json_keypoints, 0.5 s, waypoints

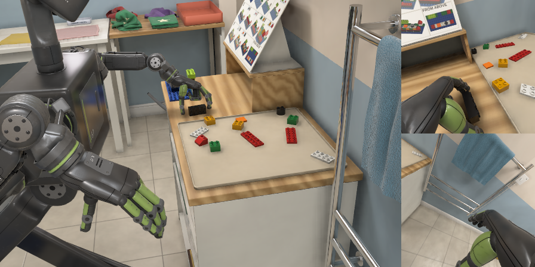R 240 -440 243, 0 0 -100, 100 0 0, 96, tips 15 -12 123, 21 106 124, 4 106 125, -13 107 122, -28 104 102. L 336 464 23, 15 -38 -91, -97 -23 -6, 84, tips 15 3 125, 24 -96 125, 6 -96 126, -10 -40 66, -21 -40 59. Base. Camera 391 -976 679, -3 88 -47, 100 0 -6
{"right": {"points": [239.7, -439.9, 362.8, 181.7, -440.1, 242.8, 297.7, -440.0, 242.8], "thumb": [15.0, -12.0, 123.1], "index": [21.1, 105.7, 124.2], "middle": [4.0, 106.3, 125.3], "ring": [-12.5, 106.7, 121.6], "little": [-28.1, 104.4, 102.2]}, "left": {"points": [318.2, 510.1, 132.4, 285.8, 452.3, 19.6, 387.1, 476.5, 26.4], "thumb": [15.5, 3.0, 124.6], "index": [24.3, -96.4, 125.4], "middle": [6.1, -96.5, 125.6], "ring": [-9.9, -40.1, 66.0], "little": [-21.3, -39.8, 58.7]}, "base": [0.0, 0.0, 0.000]}

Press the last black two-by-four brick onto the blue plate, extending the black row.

{"right": {"points": [240.0, -439.9, 362.7, 181.9, -440.0, 242.8, 297.9, -439.9, 242.7]}, "left": {"points": [341.2, 430.2, 140.8, 285.2, 451.6, 24.5, 387.4, 474.0, 26.5], "thumb": [15.8, 3.6, 124.4], "index": [24.3, -96.6, 125.4], "middle": [6.1, -96.6, 125.4], "ring": [-10.0, -40.0, 65.6], "little": [-21.3, -38.8, 59.7]}, "base": [0.1, 0.0, 0.000]}
